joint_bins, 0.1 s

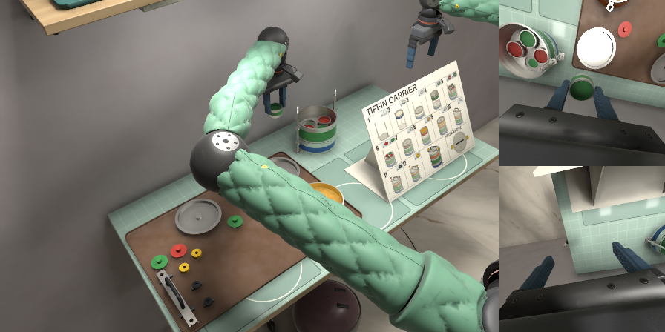R joints 112 69 -99 100 -81 100 -149, 732 -520 241, 0 0 -100, 1 100 0, 110. L joints 108 21 -101 79 -74 89 -128, 883 3 224, 0 1 -100, 7 100 1, 46. Torso joints 539. Base. Camera 65 690 946, 61 -42 -67, -62 -78 -8

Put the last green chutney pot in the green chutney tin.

128 128 128 128 128 128 128 255 129 120 128 121 130 128 129 83 128 128 128 128
